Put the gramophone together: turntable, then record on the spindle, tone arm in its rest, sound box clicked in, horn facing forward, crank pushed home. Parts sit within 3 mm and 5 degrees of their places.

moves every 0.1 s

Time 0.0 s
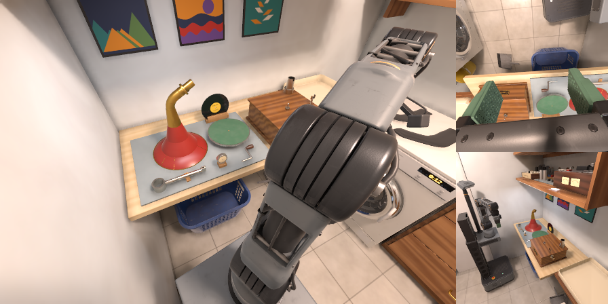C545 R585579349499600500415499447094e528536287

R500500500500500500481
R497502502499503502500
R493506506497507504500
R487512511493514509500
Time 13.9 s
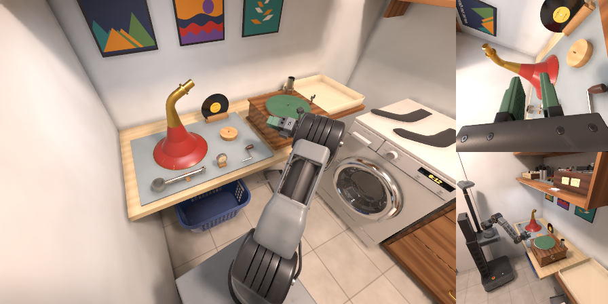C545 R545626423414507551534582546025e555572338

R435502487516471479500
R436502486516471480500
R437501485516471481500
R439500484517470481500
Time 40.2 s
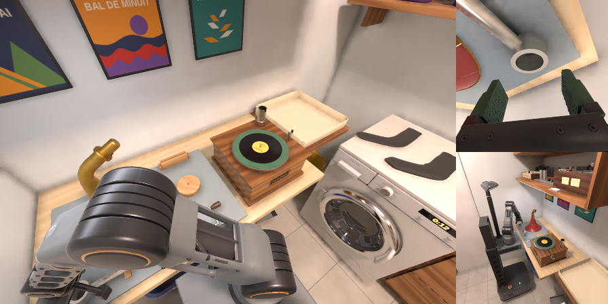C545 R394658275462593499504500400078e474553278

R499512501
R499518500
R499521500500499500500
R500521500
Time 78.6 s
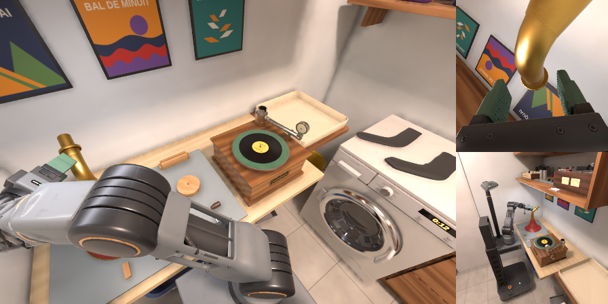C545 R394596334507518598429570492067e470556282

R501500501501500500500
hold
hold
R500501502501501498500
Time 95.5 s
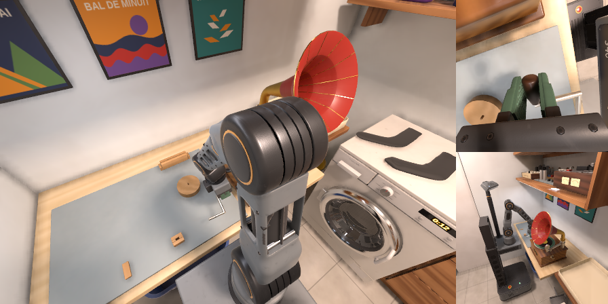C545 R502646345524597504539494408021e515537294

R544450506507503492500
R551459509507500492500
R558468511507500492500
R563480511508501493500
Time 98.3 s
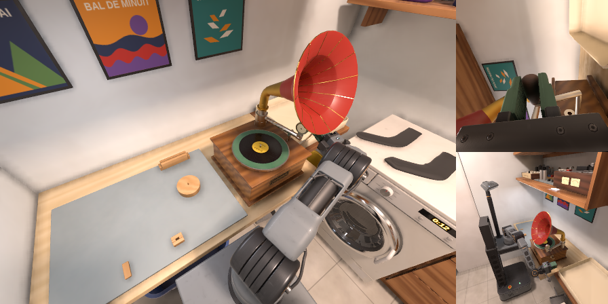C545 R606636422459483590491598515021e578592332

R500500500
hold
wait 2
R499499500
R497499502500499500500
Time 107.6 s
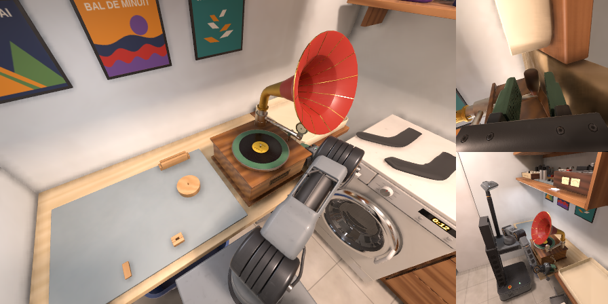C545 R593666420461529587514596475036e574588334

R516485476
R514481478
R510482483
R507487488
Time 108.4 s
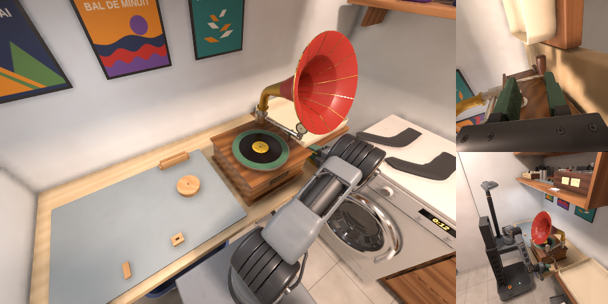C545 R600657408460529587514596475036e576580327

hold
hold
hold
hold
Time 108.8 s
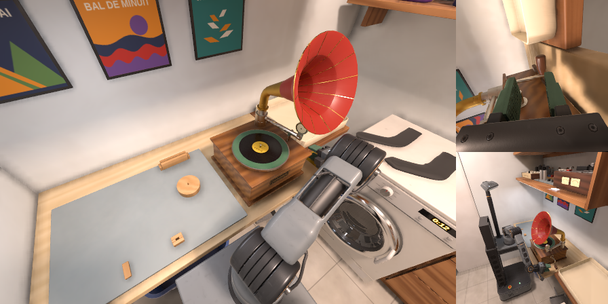C545 R601657408460529587514596475036e576581327

hold
hold
hold
hold
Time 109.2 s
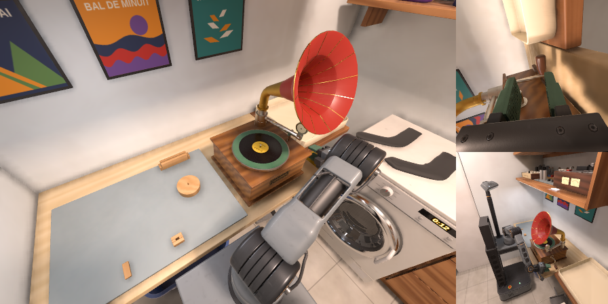C545 R601657408460529587514596475036e576581327

done
